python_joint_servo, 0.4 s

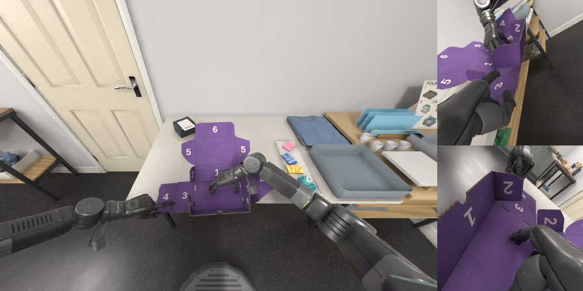R joints 43 25 -54 88 73 -68 -46, 435 -26 796, 1 2 -100, 2 100 2, 96, tips 15 -8 123, 24 106 124, 6 106 125, -10 40 66, -21 39 59. L joints 46 78 -87 109 144 -19 -95, 335 264 786, 14 -24 -96, -43 86 -27, 0, tips 33 -79 95, 27 -143 97, 6 -40 64, -10 -38 58, -22 -38 55. Torso joints 311. Base. Head 0 41. Camera 87 2 1408, 73 0 -68, 0 -100 0
right.servo_j([0.752, 0.431, -0.950, 1.531, 1.272, -1.181, -0.809])
right.gripper.move(0.096)
right.move_thumb(0.015, -0.008, 0.123)
right.move_index(0.024, 0.106, 0.124)
right.move_middle(0.006, 0.106, 0.125)
right.move_ring(-0.010, 0.040, 0.066)
right.move_little(-0.021, 0.039, 0.059)
left.servo_j([0.796, 1.370, -1.521, 1.894, 2.515, -0.335, -1.664])
left.gripper.move(0.000)
left.move_thumb(0.033, -0.079, 0.095)
left.move_index(0.027, -0.143, 0.097)
left.move_middle(0.006, -0.040, 0.064)
left.move_ring(-0.010, -0.038, 0.058)
left.move_little(-0.022, -0.038, 0.055)
torso.move(0.311)
base.move(0.000, 0.000, 0.000)
head.move(0.001, 0.721)

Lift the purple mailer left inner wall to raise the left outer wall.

right.servo_j([0.752, 0.425, -0.963, 1.516, 1.257, -1.186, -0.802])
right.move_thumb(0.016, -0.008, 0.123)
right.move_index(0.024, 0.106, 0.125)
right.move_middle(0.005, 0.106, 0.126)
left.servo_j([0.339, 1.343, -1.107, 1.824, 2.853, -0.399, -2.047])
left.move_index(0.027, -0.144, 0.097)
left.move_middle(0.006, -0.041, 0.064)
left.move_ring(-0.009, -0.037, 0.059)
left.move_little(-0.022, -0.037, 0.055)
torso.move(0.312)
